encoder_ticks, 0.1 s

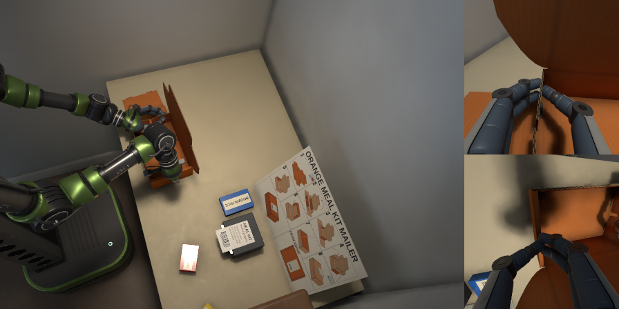R joints -16 5 84 -28 -94 -73, 492 -131 882, 7 21 -98, -1 98 21, 0, tips 0 -4 144, 12 4 146, -12 5 146. L joints -9 -6 60 115 -35 -27, 536 106 836, 93 -1 -36, -2 -100 -1, 0, tips 0 6 144, 12 -7 146, -12 -7 146. Torso joints 786. Base. Camera 385 -585 2106, 24 33 -91, 91 -41 10
1867,2103,3008,1730,984,1214,0,0,-4,144,12,4,146,-12,5,146,1940,1980,2727,3354,1644,1742,0,0,6,144,12,-7,146,-12,-7,146,786,0,0,2048

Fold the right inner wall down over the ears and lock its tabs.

1866,2107,2966,1731,1017,1233,0,0,-4,144,12,4,146,-12,4,146,1940,1990,2690,3406,1626,1674,0,0,-21,125,12,16,133,-12,18,133,785,0,0,2048
